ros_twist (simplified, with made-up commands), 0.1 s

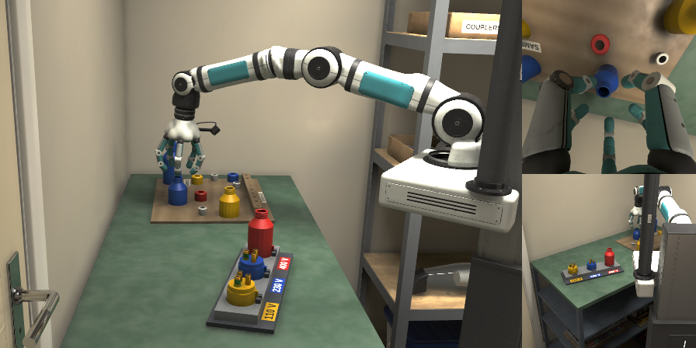R 818 137 126, 10 2 -99, 3 100 2, 70, tips 0 -43 146, 41 -13 147, 25 34 147, -25 35 147, -41 -13 147. Base. Camera -265 1391 581, 51 -81 -27, -84 -55 4

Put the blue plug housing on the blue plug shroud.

twist: {linear: {x: 0.017, y: -0.008, z: -0.030}, angular: {x: -0.03, y: 0.04, z: 0.17}}
gripper: {position: 0.070}
thumb: {thumb_x: 0.000, thumb_y: 0.000, thumb_z: 0.000}
index: {index_x: 0.000, index_y: 0.000, index_z: 0.000}
middle: {middle_x: 0.000, middle_y: 0.000, middle_z: 0.000}
ring: {ring_x: 0.000, ring_y: 0.000, ring_z: 0.000}
little: {little_x: 0.000, little_y: 0.000, little_z: 0.000}
cmd_vel: {linear: {x: 0.000, y: 0.000}, angular: {z: 0.00}}
